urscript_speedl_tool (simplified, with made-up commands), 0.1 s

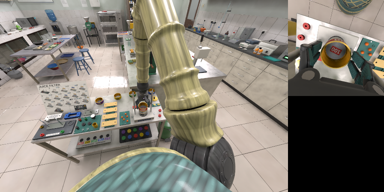R -9 653 553, 0 100 -1, -98 0 -18, 87. Base. Head -41 44. Camera 803, 0 70 72, 100 0 0

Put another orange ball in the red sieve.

speedl(in_tool([-0.033, -0.002, -0.094, 0.04, 0.01, -0.04]), a=5)
rq_move(56)
set_base([0.000, 0.000, 0.00])
set_head([0.00, 0.00])
